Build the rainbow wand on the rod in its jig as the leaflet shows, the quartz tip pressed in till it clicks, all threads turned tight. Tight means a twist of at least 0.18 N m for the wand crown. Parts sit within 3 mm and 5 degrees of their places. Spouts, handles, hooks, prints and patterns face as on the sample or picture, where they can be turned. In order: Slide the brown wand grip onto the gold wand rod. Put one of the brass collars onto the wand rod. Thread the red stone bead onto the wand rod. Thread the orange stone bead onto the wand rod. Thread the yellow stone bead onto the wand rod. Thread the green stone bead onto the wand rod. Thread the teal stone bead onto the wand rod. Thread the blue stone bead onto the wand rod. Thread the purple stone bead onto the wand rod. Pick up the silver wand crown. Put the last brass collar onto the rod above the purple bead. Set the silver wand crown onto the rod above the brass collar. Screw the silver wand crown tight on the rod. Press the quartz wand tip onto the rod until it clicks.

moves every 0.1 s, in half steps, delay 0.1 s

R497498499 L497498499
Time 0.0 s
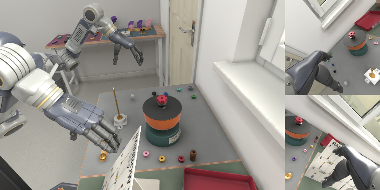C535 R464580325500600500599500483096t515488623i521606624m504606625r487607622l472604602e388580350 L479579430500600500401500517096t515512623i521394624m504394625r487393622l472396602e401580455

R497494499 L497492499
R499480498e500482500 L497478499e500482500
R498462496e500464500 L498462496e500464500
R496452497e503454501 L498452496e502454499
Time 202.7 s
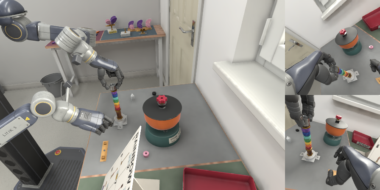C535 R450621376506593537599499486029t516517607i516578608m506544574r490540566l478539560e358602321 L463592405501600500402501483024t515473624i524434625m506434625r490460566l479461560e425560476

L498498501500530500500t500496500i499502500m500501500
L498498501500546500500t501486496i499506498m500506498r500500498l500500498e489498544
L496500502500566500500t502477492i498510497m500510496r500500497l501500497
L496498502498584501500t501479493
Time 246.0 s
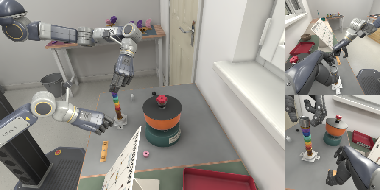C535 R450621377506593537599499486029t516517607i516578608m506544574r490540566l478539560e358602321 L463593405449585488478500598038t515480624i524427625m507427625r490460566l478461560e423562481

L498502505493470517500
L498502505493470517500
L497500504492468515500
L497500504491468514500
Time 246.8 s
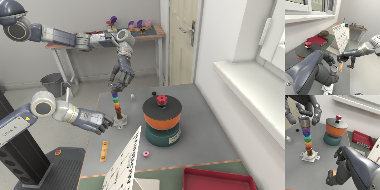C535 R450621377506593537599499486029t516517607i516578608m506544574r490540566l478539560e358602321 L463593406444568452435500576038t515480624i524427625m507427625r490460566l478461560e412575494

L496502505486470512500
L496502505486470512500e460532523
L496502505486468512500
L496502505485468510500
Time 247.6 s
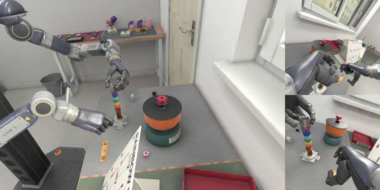C535 R450621377506593537599499486029t516517607i516578608m506544574r490540566l478539560e359602321 L463593407467546417407500538038t515480624i524427625m507427625r490460566l478461560e391592501

L492502502482468505500
L492502502484470504500
L492502502483470502500
L492502502483468502500
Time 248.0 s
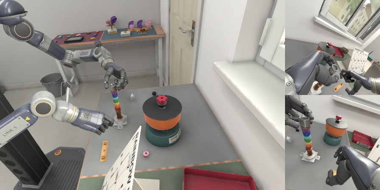C535 R450621377506593537599499486029t516517607i516578608m506544574r490540566l478539560e359602321 L463594407487533407401500514038t515480624i524427625m507427625r490460566l478461560e378601498

L493502499482470500500e439536466
L493502499484474499500
L493502499488480499500
L496502500493486499500
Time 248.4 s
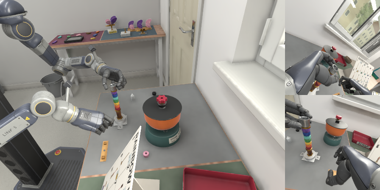C535 R450621377506593537599499486029t516517607i516578608m506544574r490540566l478539560e359602321 L462594407507521402400500493038t515480624i524427625m507427625r490460566l478461560e365608490

L497500499496490500500
hold
hold
hold
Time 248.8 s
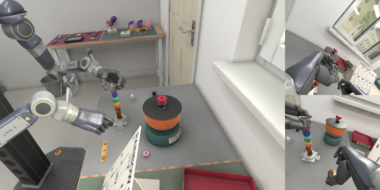C535 R450621377506593537599499486029t516517607i516578608m506544574r490540566l478539560e359602321 L462594407513518402401500486038t515480624i524427625m507427625r490460566l478461560e363610486

L497500504
L497500506497500499500
hold
L498498501500500500500
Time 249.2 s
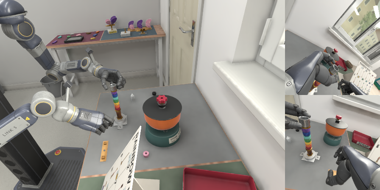C535 R450621377506593537599499486029t516517607i516578608m506544574r490540566l478539560e359602321 L462594407513517402401500486038t515480624i524427625m507427625r490460566l478461560e362610486

hold
hold
Lt500496500i500503500m500505500
Lt500488500i500511500m500512500
Lm500513500
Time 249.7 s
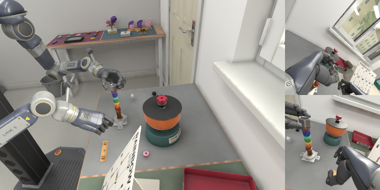C535 R450621377506593537599499486029t516517607i516578608m506544574r490540566l478539560e359602321 L462594407513517402401500487035t515478624i524429625m507429626r490460566l478461560e362610487

Lt500489500i500511500m500506500
Lt500499499i499500500
Lt502487496i499504498m499506497r500499499l501500498
Lt503477491i498509496m499511494r500500497l501500497
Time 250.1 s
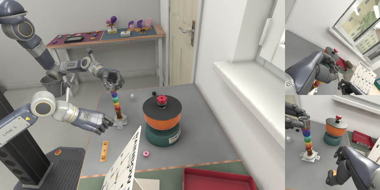C535 R450621377506593537599499486029t516517607i516578608m506544574r490540566l478539560e359602321 L462594407513517402401500487023t515473625i524435626m507436626r490460566l478461560e362610487

Lt504470488i498514495m499515493
Lt503472489r500500497l501500497
Lt503472489i498514495m499515493r500500497
Ll501500497
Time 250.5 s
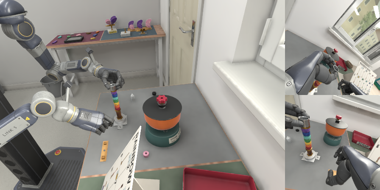C535 R450621377506593537599499486029t516517607i516578608m506544574r490540566l478539560e359602321 L462594407513517402401500486020t515471624i524435625m506436625r490460563l479461556e362610486

Lr500500497
hold
Lr500499497l500500498
hold
hold
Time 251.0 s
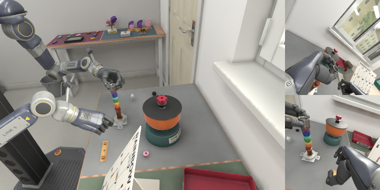C535 R450621377506593537599499486029t516517607i516578608m506544574r490540566l478539560e359602321 L462594407513517402401500486020t514471624i524435625m506436625r490460558l479461553e362610486

L497500499500504500500r499499498l500499499
L497500499500510500500
L500500500501514502500
L501500502501518502500e539476540
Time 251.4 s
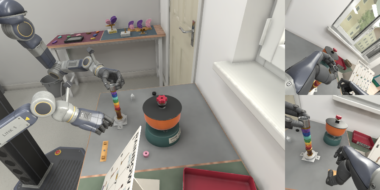C535 R450621377506593537599499486029t516517607i516578608m506544574r490540566l478539560e359602321 L462594407507517402400500493020t514471624i524436625m506436625r490459557l479460552e365608490

L503500501500524500500t504472489i498514496r500498499l500499499
L503500501502528499500
L504500498500528500500
L504500498500528500500
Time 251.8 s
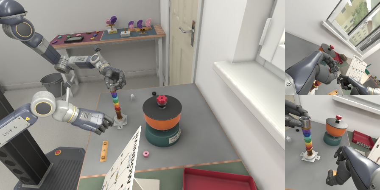C535 R450621377506593537599499486029t516517607i516578608m506544574r490540566l478539560e359602321 L463594407488518402401500512019t514470624i524436625m506437625r490457556l478459551e375603496

L502500499500530500500
L502500499500530500500
L503500496500528500500
L503500496500528500500t504475491i498514495m499516493l500499500
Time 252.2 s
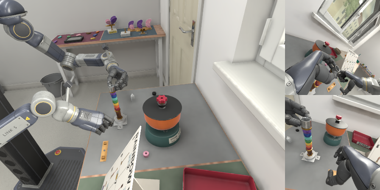C535 R450621377506593537599499486029t516517607i516578608m506544574r490540566l478539560e359602321 L463594408468517407406500533004t515461621i523441624m506442623r490457556l478459551e385599496

L498500492500530500500t502487496i499507498m500508498e557468497
L499498489502530499500t501498500i499504499m500501501r500500501l500500501
L496498488503530501500t499508503i500500501m501496502r500501502l501501502
L496500488501530502500t499513505i500497501m501494503r500501503
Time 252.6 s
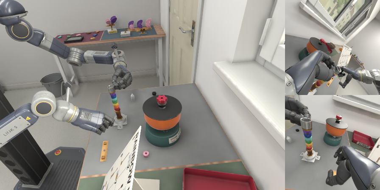C535 R450621377506593537599499486029t516517607i516578608m506544574r490540566l478539560e359602321 L464594408448517416415500553000t516452619i523443624m506447622r490457557l478459552e397592495

L494500489500526500500t499512504r500501503l501501503
L493500490502520499500r500501503
L493500490502516499500t500501501i500502500m500500502
L494498492500512500500t500498500
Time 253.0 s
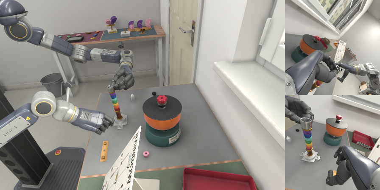C535 R450621377506593537599499486029t516517607i516578608m506544574r490540566l478539560e359602321 L464594408436518426424500565006t515463623i523440625m506445622r490459560l479460555e405586491

L492500493l500500501
Lm500498502
Lt500498500i500502500m500498502
Lt500499500
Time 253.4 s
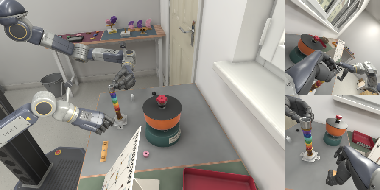C535 R450621377506593537599499486029t516517607i516578608m506544574r490540566l478539560e358602321 L465593408434517427426501567002t516461622i523441625m506448622r490459561l478460555e406586490

L496498497500500500500l501500500
Li500502499l501500499
Lt500499500i500503499m500499501
Lr500500499
